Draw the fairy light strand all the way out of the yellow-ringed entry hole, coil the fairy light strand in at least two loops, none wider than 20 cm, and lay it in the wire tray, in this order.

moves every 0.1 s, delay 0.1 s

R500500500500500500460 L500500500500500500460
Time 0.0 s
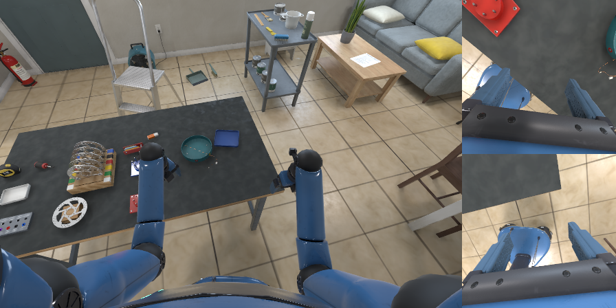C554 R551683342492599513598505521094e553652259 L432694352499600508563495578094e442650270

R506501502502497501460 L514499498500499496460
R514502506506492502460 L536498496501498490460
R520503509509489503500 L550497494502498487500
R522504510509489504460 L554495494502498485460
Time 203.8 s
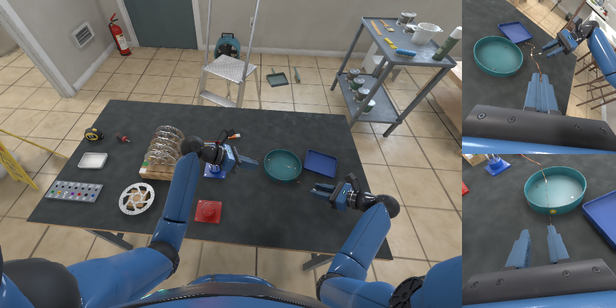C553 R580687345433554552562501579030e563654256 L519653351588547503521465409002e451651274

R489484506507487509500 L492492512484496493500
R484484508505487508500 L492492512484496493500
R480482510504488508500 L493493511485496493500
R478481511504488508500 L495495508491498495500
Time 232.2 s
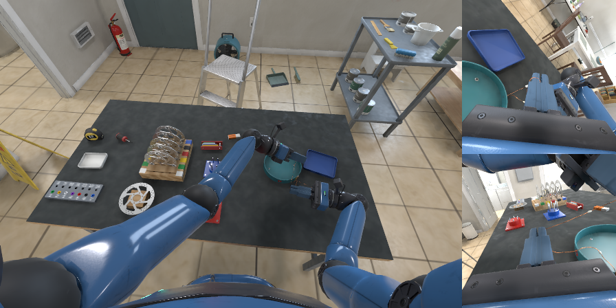C553 R554679340404503527527500596002e566652263 L569667366591540490517441421002e477627304

hold
hold
hold
hold
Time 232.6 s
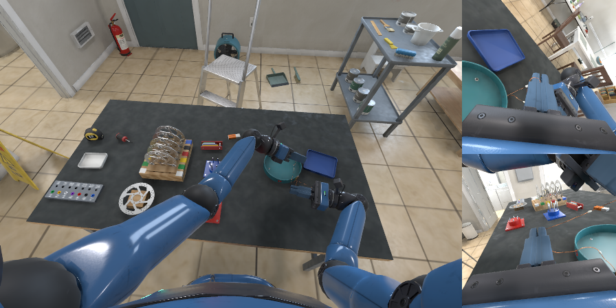C553 R554679340404503527527500596002e566652263 L569667366591540490517441421002e477627304

hold
hold
hold
hold
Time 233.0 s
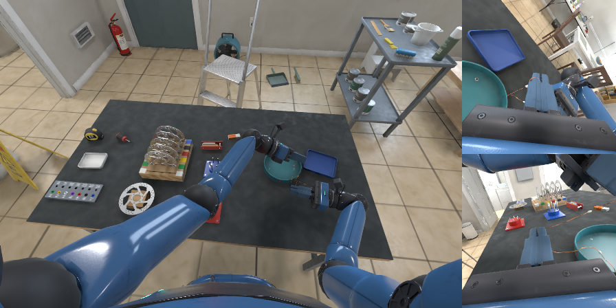C553 R554679340404503527527500596002e566652263 L569667366591540490517441421002e477627304

hold
hold
hold
hold
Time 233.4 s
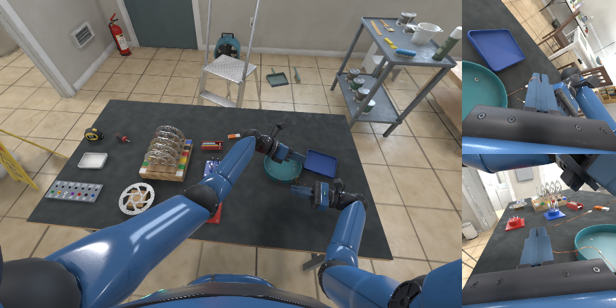C553 R554679340404503527527500596002e566652263 L569667366591540490517441421002e477627304

hold
hold
hold
hold
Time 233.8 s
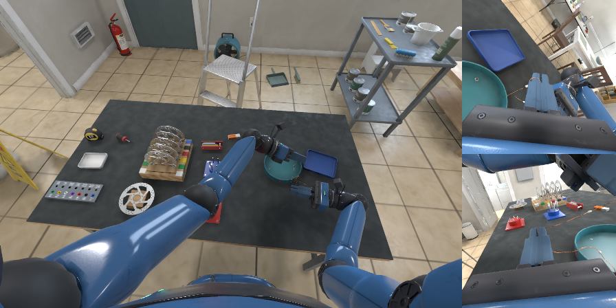C553 R554679340404503527527500596002e566652263 L569667366591540490517441421002e477627304

hold
hold
hold
hold
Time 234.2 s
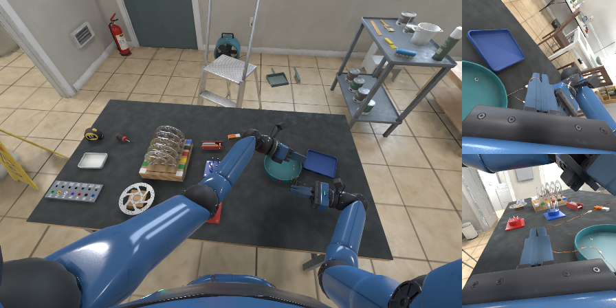C553 R554679340404503527527500596002e566652263 L569667366591540490517441421002e477627304

hold
hold
hold
hold
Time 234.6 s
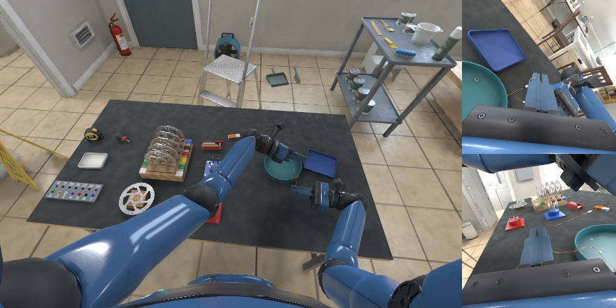C553 R554679340404503527527500596002e566652263 L569667366591540490517441421002e477627304

hold
hold
hold
hold
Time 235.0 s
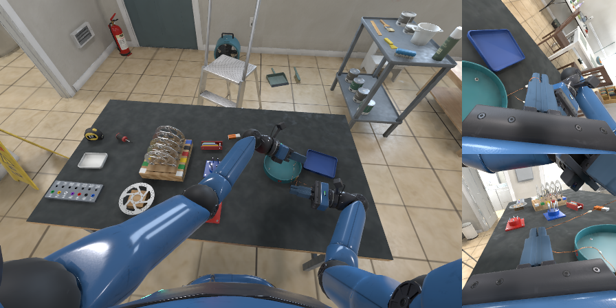C553 R554679340404503527527500596002e566652263 L569667366591540490517441421002e477627304

hold
hold
hold
R496493501 L490510506
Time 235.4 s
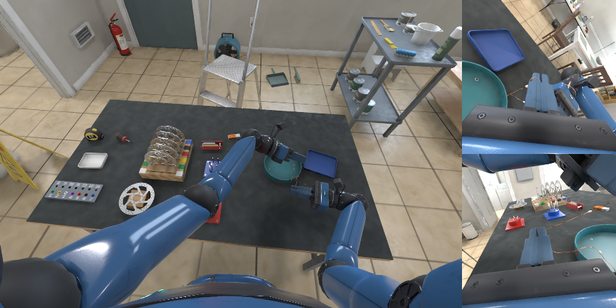C553 R554679340404503527527500596002e566652263 L569667366591540490517441421002e477627304

R493487503 L479520512
R492484504 L473524509
R492485504 L474524503
R495490502 L484515499
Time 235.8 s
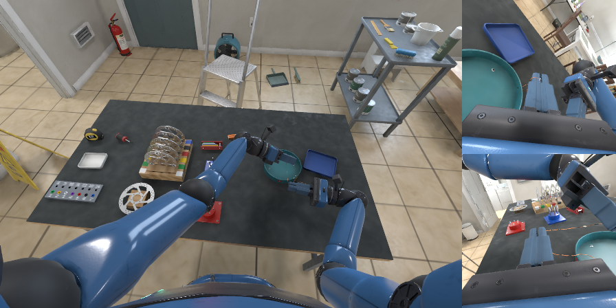C553 R551674342404504526526500596002e564653262 L562674369591540490517441421002e474625307

hold
hold
L501500500
hold
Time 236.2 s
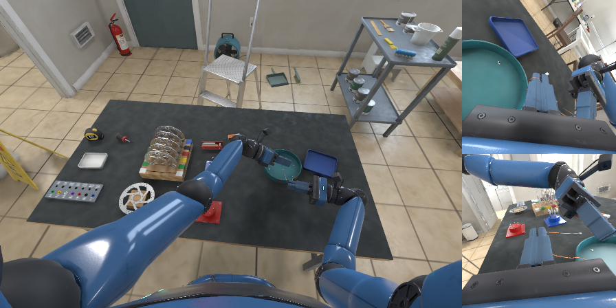C553 R550672342404503526526500596002e564653261 L558678369591540490517441421002e473627307

hold
hold
hold
hold
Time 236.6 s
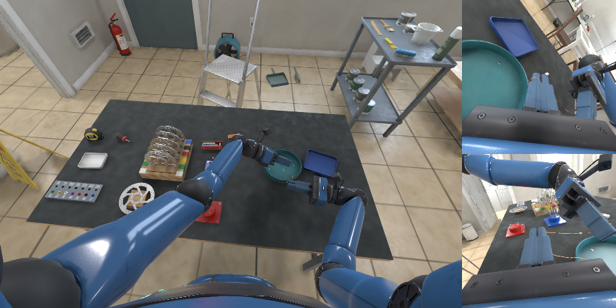C553 R550672342404503527527500596002e564653261 L558678369591540490517441421002e473626307

hold
hold
hold
hold
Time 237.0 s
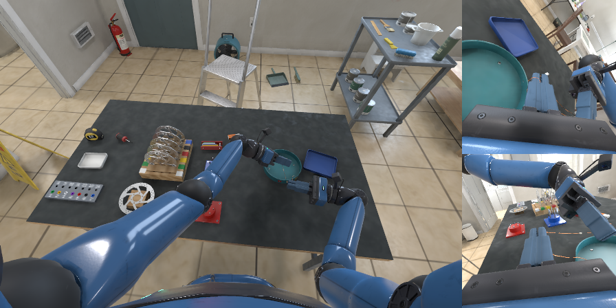C553 R550672342404503527527500596002e564653261 L558678369591540490517441421002e473626307

hold
hold
hold
hold
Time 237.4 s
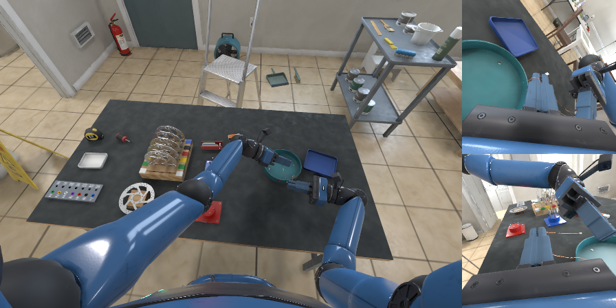C553 R550672342404503527527500596002e564653261 L558678369591540490517441421002e473626307

hold
hold
hold
hold
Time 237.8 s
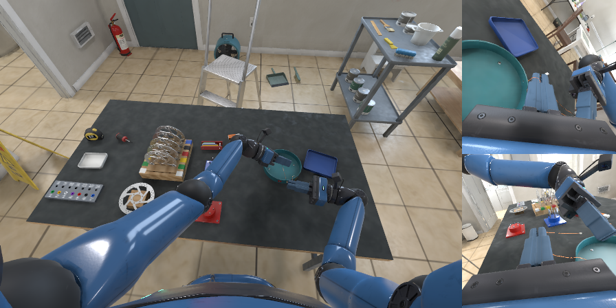C553 R550672342404503527527500596002e564653261 L558678369591540490517441421002e473626307

hold
hold
hold
hold
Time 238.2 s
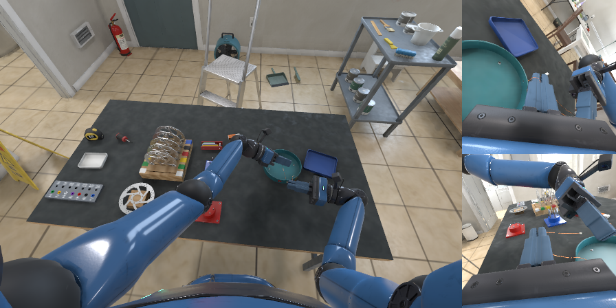C553 R550672342404503527527500596002e564653261 L558678369591540490517441421002e473626307

hold
hold
hold
hold
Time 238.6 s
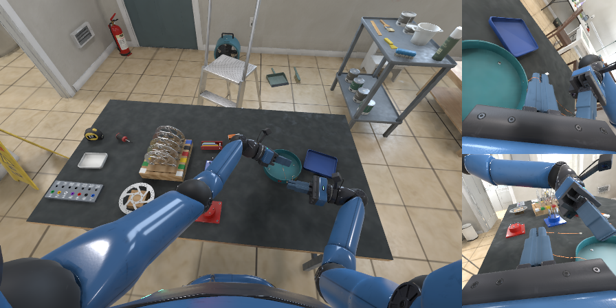C553 R550672342404503527527500596002e564653261 L558678369591540490517441421002e473626307

hold
hold
R499497501 L490511494
R497494502 L482522487
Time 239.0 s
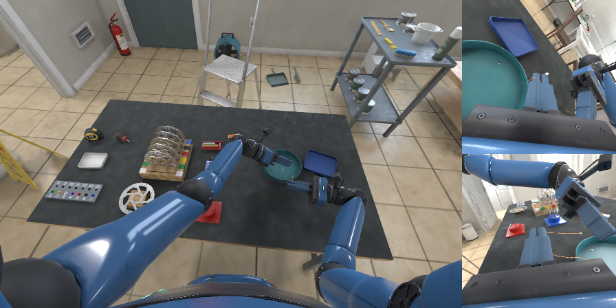C553 R550672342404503527527500596002e564653261 L557678369591540490517441421002e473626307

R497494503 L481523480
R498496503 L484518476
R500497503 L487516474
R500497504 L490513474
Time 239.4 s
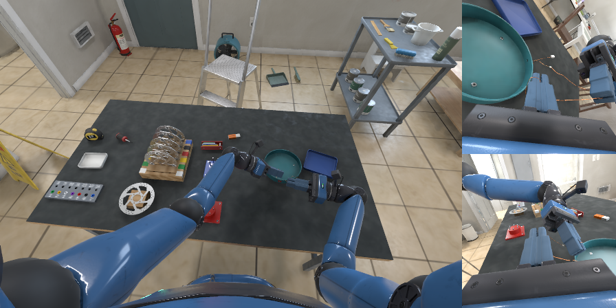C554 R552669341404503528528500596002e565652259 L553687357591541488516441421002e469635297

R500497505 L492507473
R501497507 L494500472
R501497510 L497493475
R501496512 L500488479
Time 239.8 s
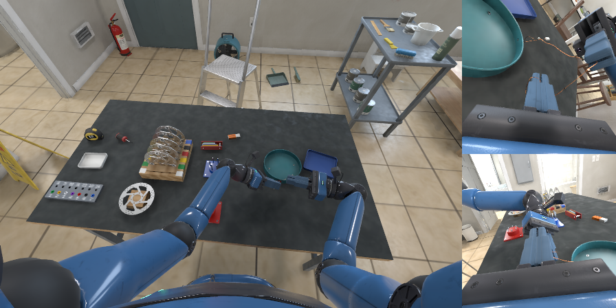C553 R549669346404503526526500596002e564652264 L546690348591541490518441421002e461645285

R502496513 L503483483
R503497512 L505480487
R504499510 L507480492
R505500509 L509482494
